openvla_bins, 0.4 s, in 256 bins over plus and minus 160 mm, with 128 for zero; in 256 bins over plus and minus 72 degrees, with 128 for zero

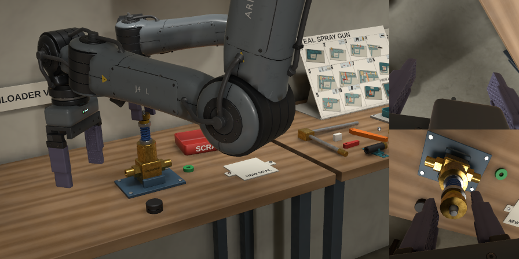R -129 -42 1284, 9 95 30, 54 -30 79, 43. L -202 68 902, 5 94 33, 34 -33 88, 94. Base. Camera 1421, -5 -94 -33

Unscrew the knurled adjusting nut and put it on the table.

127 127 128 128 128 128 0 128 128 128 128 128 128 255 128 128 128
